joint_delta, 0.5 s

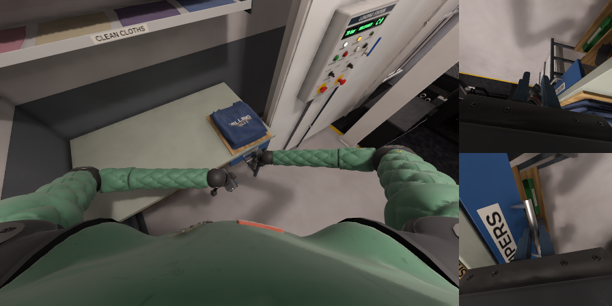R joints 49 43 -102 93 15 -32 -29, 677 -174 708, 47 29 -83, -71 -44 -55, 15. L joints 37 39 -91 123 19 -59 35, 443 -30 856, 27 -42 -87, 85 53 0, 22. Torso joints 921. Base. Head 0 58. Camera 131 -2 1665, 52 0 -85, 0 -100 0

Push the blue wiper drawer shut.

R495505505507489498504512 L500499500501501497500508 B500500500 E500499
